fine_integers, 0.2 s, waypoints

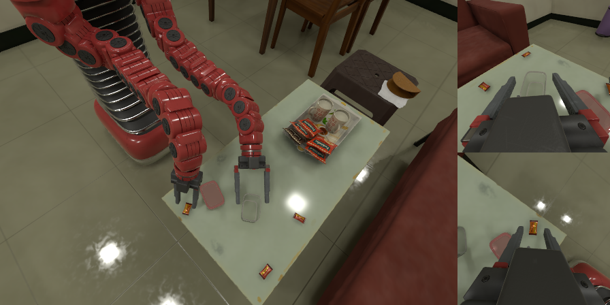R 739 -214 58, 17 -30 -94, -86 -51 0, 44. L 883 -63 82, 66 -59 -47, -67 -75 0, 80. Camera 943 -285 724, -31 39 -87, 70 71 6
73906,-21434,5765,25466,-14545,4490,4401,88294,-6309,8248,22596,-8654,13614,8000

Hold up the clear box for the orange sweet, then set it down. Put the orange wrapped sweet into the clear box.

73904,-21390,4536,25467,-14541,4485,4401,88302,-6266,7086,22589,-8658,13622,8000
